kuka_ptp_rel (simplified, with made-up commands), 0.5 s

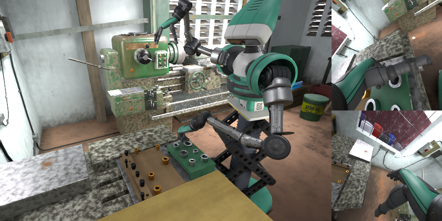R joints 109 46 -49 103 77 -115 47, 454 -202 587, 0 0 -100, 100 0 0, 96, tips 15 -12 123, 21 106 124, 4 106 125, -13 107 122, -28 104 102. L joints 12 39 -39 123 31 -62 5, 377 69 72, 0 0 -100, -71 71 0, 8, tips 119 -11 57, 19 -34 100, 6 -34 96, -9 -33 97, -21 -38 54. Torso joints 255. Base. Camera 581 959 683, -9 -90 -42, -99 10 -1

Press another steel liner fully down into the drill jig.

R: PTP_REL {A1 0.03, A2 0.08, A3 0.08, A4 0.18, A5 0.10, A6 -0.08, A7 0.11}
L: PTP_REL {A1 3.92, A2 -1.25, A3 0.37, A4 -7.83, A5 4.58, A6 2.66, A7 -5.02}
L: GRIP(6.8)
L: SET_index({index_x 0.2, index_y 1.1, index_z -1.0})
